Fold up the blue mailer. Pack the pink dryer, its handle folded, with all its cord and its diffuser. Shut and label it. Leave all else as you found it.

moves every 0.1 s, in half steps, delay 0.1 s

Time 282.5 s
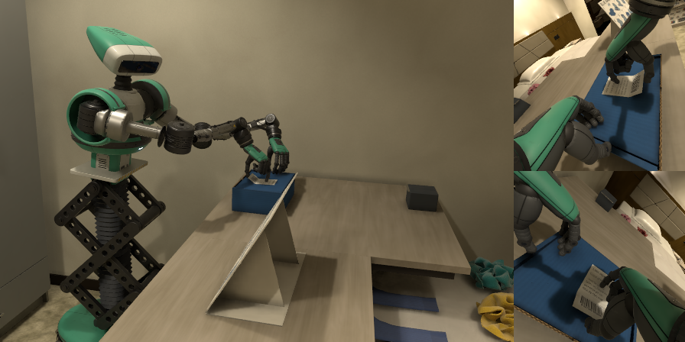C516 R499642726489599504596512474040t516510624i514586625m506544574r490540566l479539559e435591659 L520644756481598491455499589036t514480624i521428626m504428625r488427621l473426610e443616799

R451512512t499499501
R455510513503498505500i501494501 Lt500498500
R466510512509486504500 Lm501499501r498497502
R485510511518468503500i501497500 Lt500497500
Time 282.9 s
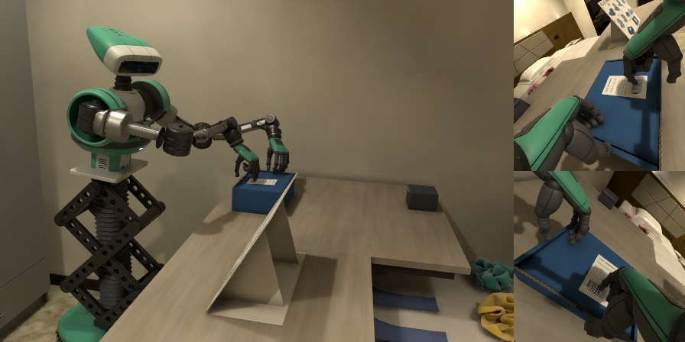C516 R492643728488599506597513478038t515509625i515581626m506544574r490540566l479539559e434592655 L520644756481598491455499589036t514479624i521428626m504428625r488427621l473426610e443616799

R500510506524456502500
R509510506529452501500i501500500 Lm500499500r498497501
R522510504527458501500i500502500e488516460
R537510499518470501500i500504500
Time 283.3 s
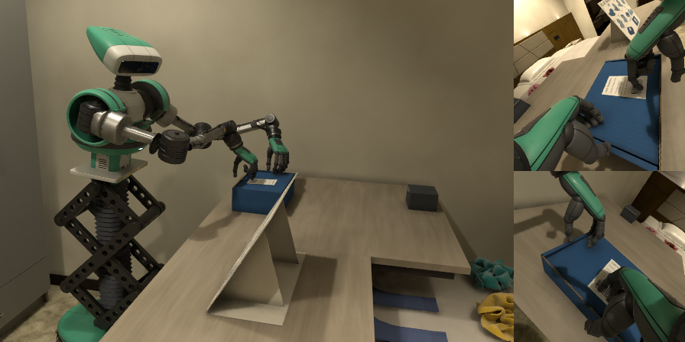C516 R492643730485597519599513510036t515509625i516577626m506544574r490540566l479539559e432596646 L520644756481598491455499589036t514479625i521428626m504428625r487427622l473426610e443616799

R555508494510484502500i500506500 Lt501497499
R567508488i500508500 Lt501497499
R574510484i499509500
R575510480i499510500
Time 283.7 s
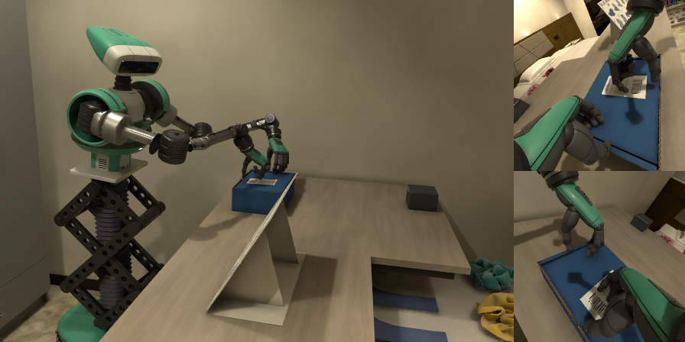C516 R505642728483596522598513518036t515509625i516578625m506544574r490540566l479539559e433595649 L520644756481598491455499589036t514479624i521428626m504427625r487427621l473426610e443616799

R570512475i499511500 Lt502496500m499500500
R558512467i498512500 Lr499497502
R537514454i498512499
R514514438i498512499
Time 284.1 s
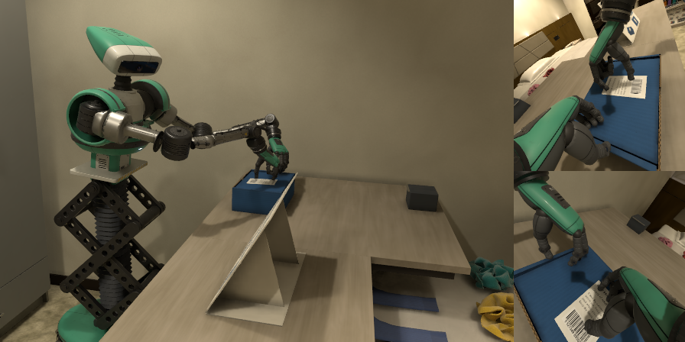C516 R514641723484596523598513518039t515509625i516583625m506544574r490540566l479539559e434594653 L520644757481598491455499589036t514479624i521428626m504427625r487426622l473426610e443616799

R493516430e487506437
R477516438i498504500 Lr499498501
R461516459i497499500 L500522500
R446516486i497495501 Lt502496500
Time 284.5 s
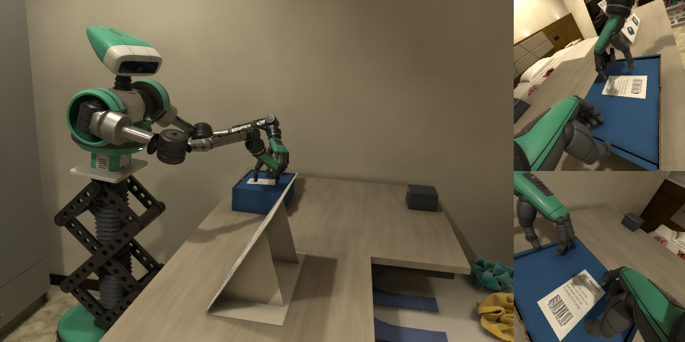C516 R509642712485596523598511517045t515509625i515596624m506544574r490540566l479539559e430595640 L520644757481598491455499589036t515479624i521428626m503427625r488427621l473426610e443616799

R434516506i498491501 Lm501500500
R428516517i500487502
R426514516i501487501 Lm501500501
R428514517i501488501e486506474 Lr498498502
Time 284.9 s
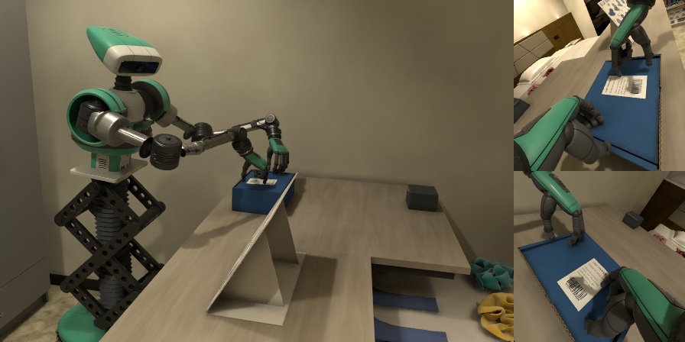C516 R494642715485596523598512517041t515509625i514586625m506544574r490540566l479539559e427597633 L520644757481598492455499589036t515479624i521428626m504428625r488427621l473426610e443616799

R443514514i501490500
R471510509 Lm499500500
R491510502i501496500
R500508500i501499500
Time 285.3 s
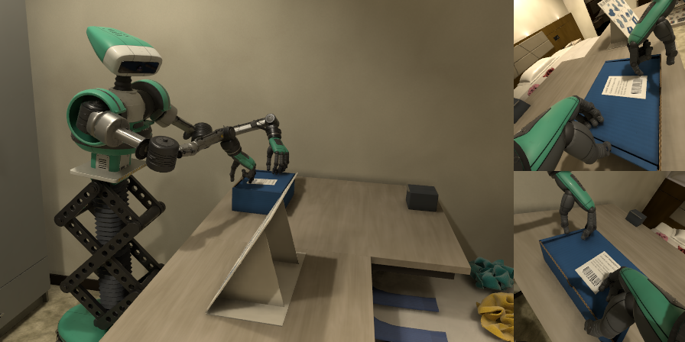C516 R488643717484596522598513517038t515509625i514580625m506544574r490540566l479539559e425598631 L520644756481598491455499589036t514479625i521428626m504428625r487427622l473426610e443617799

Ri501500500
R499508504i501501500 Lt503495500
R493510521 Lr499497501
R485512542i501502501 Lt503495499
R493512560500500502500i501503501
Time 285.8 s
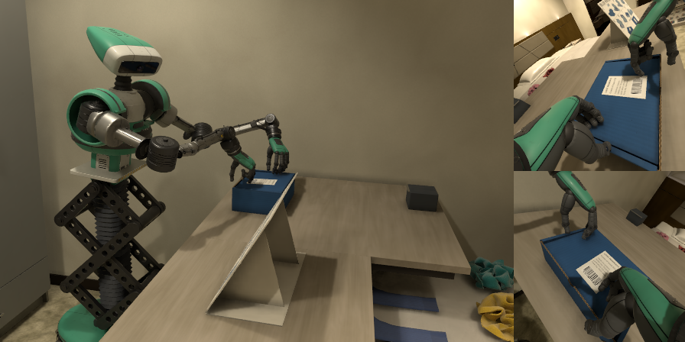C516 R487643720483596522598513517037t515509625i515580625m506544574r490540566l479539559e426598633 L520644756481598492455499589036t515479625i521428626m504428625r487427622l473426610e443616799

R506512566i501504501
R519512563i501505500 Lm501500500
R530512551
R547512525i500507500
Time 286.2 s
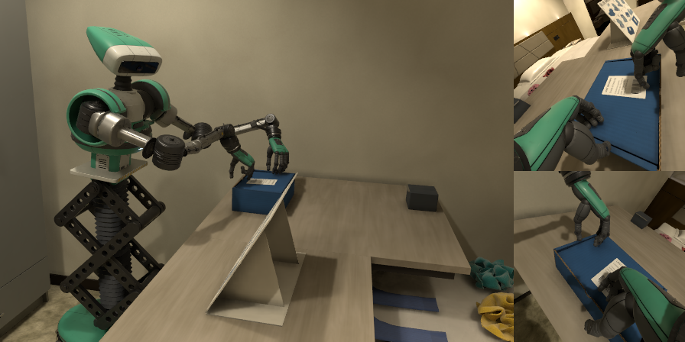C516 R489643731483596522598513517037t515509625i516580626m506544574r490540566l479539559e430598644 L520644757481598491455499589036t515479624i521428626m504428625r488427622l473426610e443617799

R562510499i500508500
R570512483i499510500e508488525
R573512480i499511500 Lt503496500
R573512480i498512500 Lr498499501
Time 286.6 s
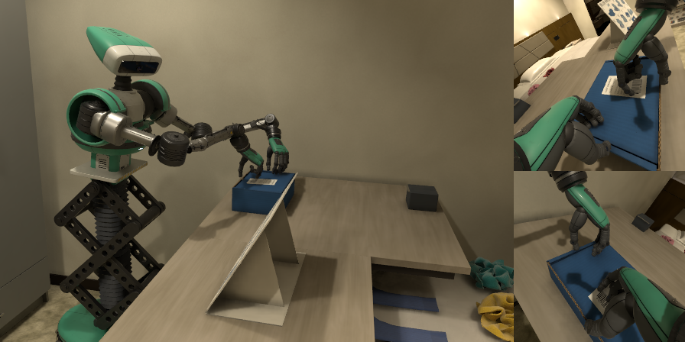C516 R500642731483596523598513517037t515509625i517580625m506544574r490540566l479539559e432596650 L520644757481598491455499589035t515478624i521428626m504428625r488426622l473426610e443616799

R568514478i498511500
R550516465i498512500
R527516449i498511499
R509518434i497511499 Lr499500501
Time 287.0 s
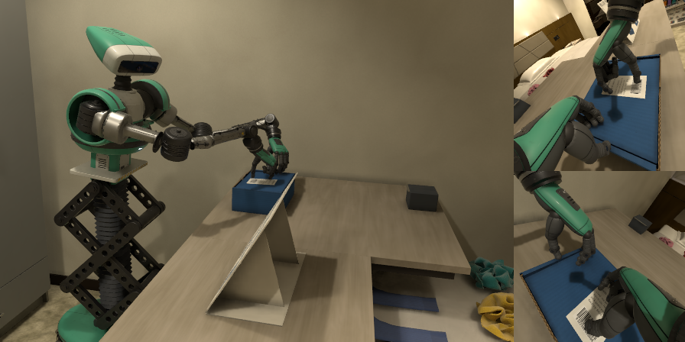C516 R511642727484596523598512518039t515509625i517584626m506544574r490540566l479539559e433595652 L520644757481598491455499589035t515478624i521428626m504428625r487426622l473426610e443616799

R495520431 Lt503497500
R478518443i496504499
R464518462i496499500e483506446 Lt503497500
R450518485497502505500i496494501 Lr499500501
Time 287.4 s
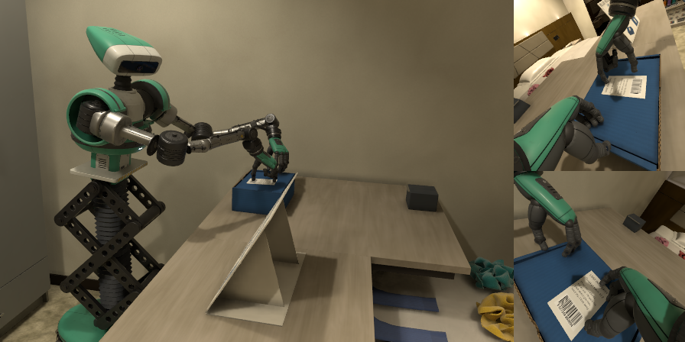C516 R508642716485596523598511517046t515509625i515597624m506544574r490540566l479539559e430596640 L520644757481598491455499589035t515478624i521428626m504428625r487427622l473426610e443616799

R439518503i498489501
R432518514i500486502 Lt503497500
R432516516i501483502
R431516518i502485501
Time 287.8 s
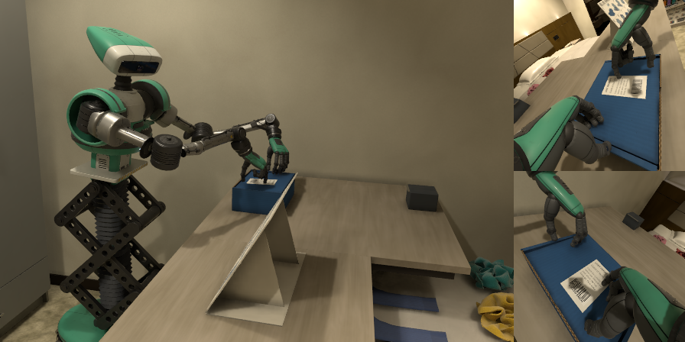C516 R496642717486596523598511516044t515509625i512593625m506544574r490540566l479539559e427598634 L520644756481598492455499589036t515479625i521428626m504428625r487427621l473426610e443616799

R434516516i502486500
R456514509e494502490
R483512504i502494500
hold
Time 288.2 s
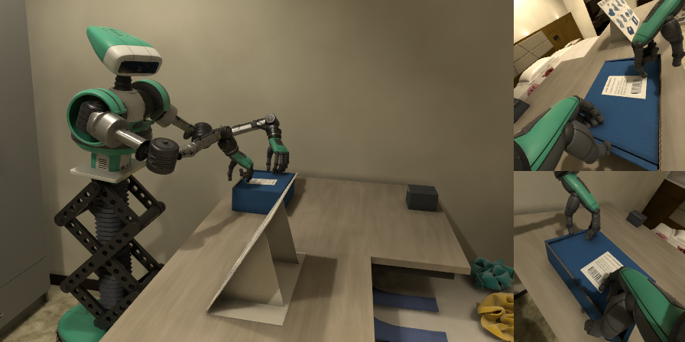C516 R485643719484596522598512516037t515509625i514579625m506544574r490540566l479539559e425599631 L520644756481598492455499589036t515479625i521428626m504428625r487427621l473426610e443616799

Ri501499500 Lt503497499
Ri501500501
R500492502i500502501 L500504502t503502499i500495499m500495500r499494501l500495500
R500462500i500503501 L500474502t503506500i500492500m499490500r499490501l500491500
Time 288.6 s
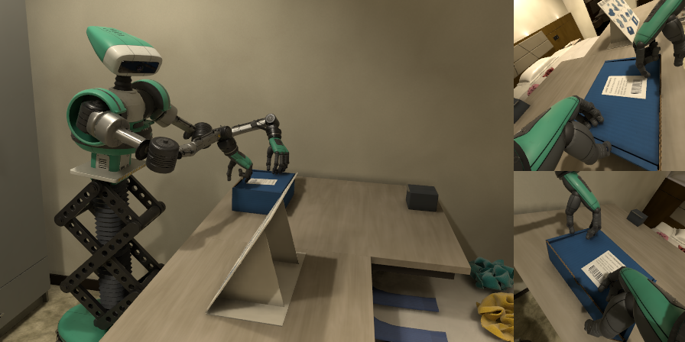C516 R485643719483596522598513516037t515509625i515579626m506544574r490540566l479539559e425598631 L520644756481598492455499589036t517478624i521427626m504427625r487427621l473425610e443616799

R501436490499502498500i500503500 L498444510502494500500t501508500i500492500m499491500r499489501
R497426472494504492500i500503500 L494426523500486492500t498506501m500496500r500494500
R489434446489508485500i500503500 L485432542500476485500r501499499
R486442424485512480500e476464442 L481444559502466478500t498501500r501502499
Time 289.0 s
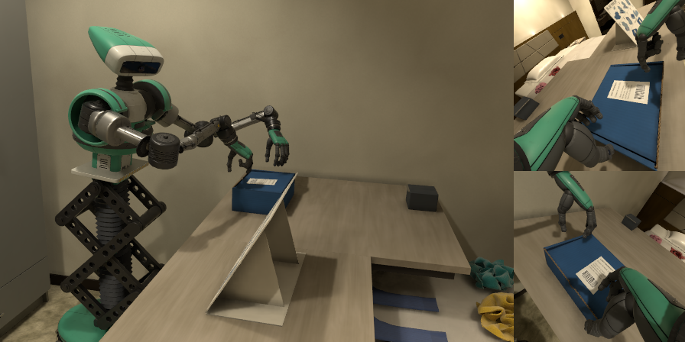C516 R485630714489598519599509513039t515509625i515583626m506544574r490540566l479539559e425593627 L520632761486599490447501585052t516486625i521420626m504419625r487417622l473417610e441615804

R487450408484514475500 L480450569503460472500
R487454404482516475500 L480454571502458469500
R486456401482516475500 L483462558500466475500
R486454401480516474500 L490478532499480487500
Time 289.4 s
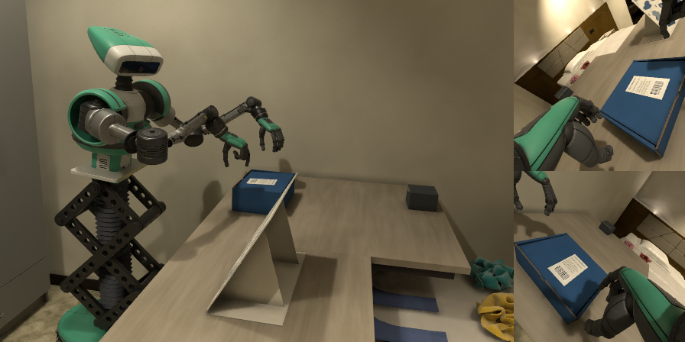C516 R482619692510599506599490501039t515509625i515584626m506544574r490540566l479539559e417587614 L517622775510599491426514566052t516486624i521420626m504419625r487419621l473417610e427618816

R489464423485512480500 L497492512501492496500
R496482460492506490500 L500498502
Re494490492
R502500500
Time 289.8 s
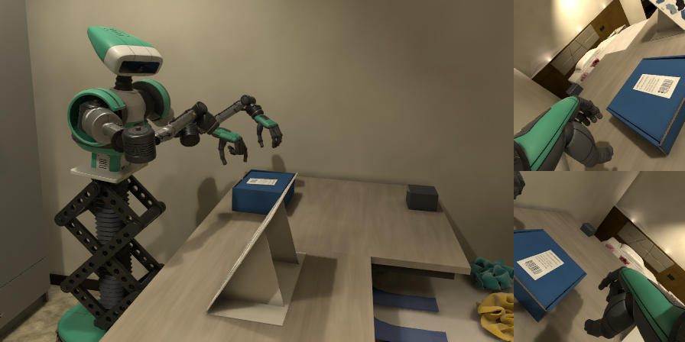C516 R481615684517598500598483498039t515509625i515584626m506544574r490540566l479539559e412585608 L516621776511599491425514565052t516486624i521420626m504419625r487419621l473417610e426618817

hold
hold
hold
R498500500
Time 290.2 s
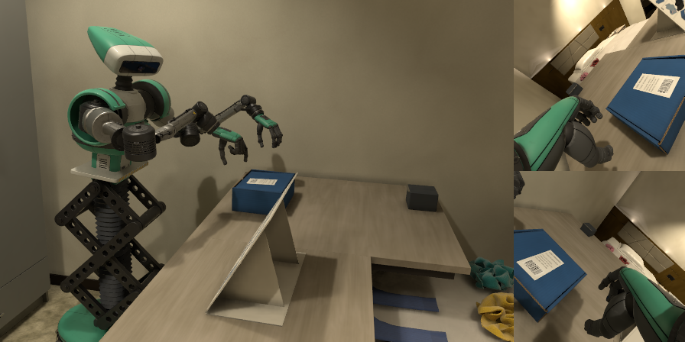C516 R481615684517599500599483498039t515509625i515584626m506544574r490540566l479539559e412584608 L516621776510599491425513565052t516486624i521420626m504419625r487419621l473417610e426618817

R496500499 L500502498
hold
hold
hold
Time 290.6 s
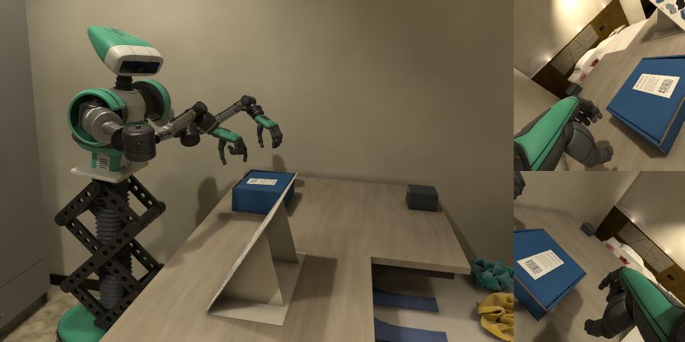C516 R481615684517599500599483498039t515509625i515584626m506544574r490540566l479539559e411584608 L516621776510599491425513565052t516486624i521420626m504419625r487419621l473417610e426618817

hold
hold
hold
hold
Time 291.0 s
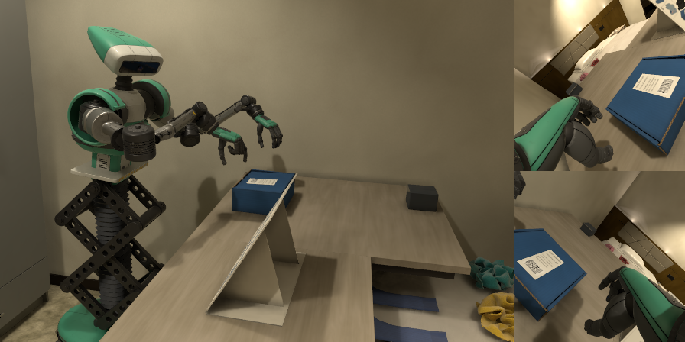C516 R481615684517599500599483498039t515509625i515584626m506544574r490540566l479539559e411584608 L516621776510599491425513565052t516486624i521420626m504419625r487419621l473417610e426618817

hold
hold
hold
hold
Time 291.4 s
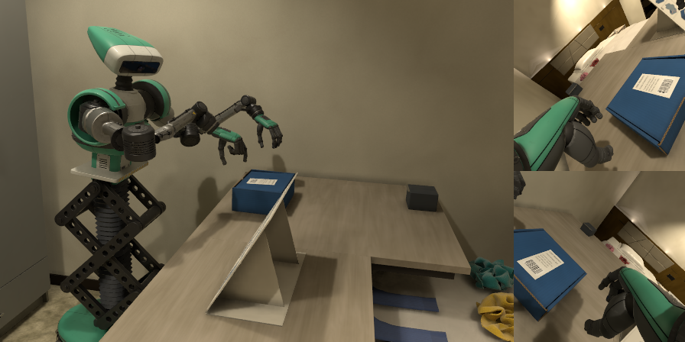C516 R481615684517599500599483498039t515509625i515584626m506544574r490540566l479539559e411584608 L516621776510599491425513565052t516486624i521420626m504419625r487419621l473417610e426618817

done
